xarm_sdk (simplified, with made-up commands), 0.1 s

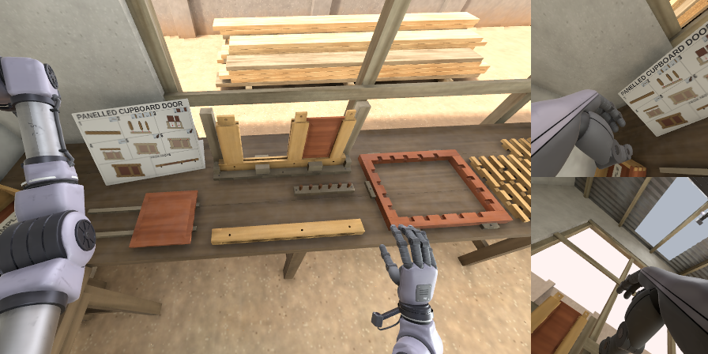R 398 -328 230, 99 0 -17, 17 0 99, 79, tips 15 0 124, 25 93 125, 5 94 125, -15 94 122, -37 92 108. L 691 541 376, -8 22 -97, -90 -43 -2, 30, tips 15 -24 124, 23 -70 125, 5 -69 126, -13 -69 122, -33 -71 109. Base. Head -3 54. Camera 233 -3 752, 59 -3 -81, -5 -100 0
right.set_servo_cartesian([398.0, -328.1, 229.9, 99.7, -0.2, 89.7])
right.set_gripper_position(696)
right.move_thumb(15.1, -0.1, 123.9)
right.move_index(24.8, 93.4, 125.3)
right.move_middle(5.0, 93.6, 125.5)
right.move_ring(-15.0, 93.9, 122.0)
right.move_little(-37.4, 91.6, 108.1)
left.set_servo_cartesian([691.2, 541.1, 375.7, -178.6, 13.3, -64.1])
left.set_gripper_position(268)
left.move_thumb(15.3, -24.1, 124.2)
left.move_index(22.5, -69.6, 125.1)
left.move_middle(5.0, -69.2, 125.5)
left.move_ring(-12.8, -69.3, 121.8)
left.move_little(-33.0, -70.5, 109.1)
base.move(0.0, 0.0, 0.0)
head.move(-3.0, 53.9)

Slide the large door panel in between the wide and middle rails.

right.set_servo_cartesian([398.2, -329.5, 230.5, 99.7, -0.1, 89.8])
right.set_gripper_position(699)
right.move_thumb(15.5, -0.5, 123.9)
right.move_index(24.8, 94.0, 125.3)
right.move_middle(5.0, 94.1, 124.7)
right.move_ring(-14.9, 93.7, 122.0)
right.move_little(-38.0, 92.7, 107.7)
left.set_servo_cartesian([691.5, 539.8, 375.4, -178.6, 13.4, -64.1])
left.set_gripper_position(272)
left.move_thumb(15.2, -23.7, 124.2)
left.move_index(22.6, -69.4, 125.1)
left.move_middle(5.0, -68.4, 125.5)
left.move_ring(-12.4, -69.2, 122.0)
left.move_little(-32.7, -70.6, 109.0)
base.move(-3.2, 15.6, 1.2)
head.move(-3.2, 53.9)
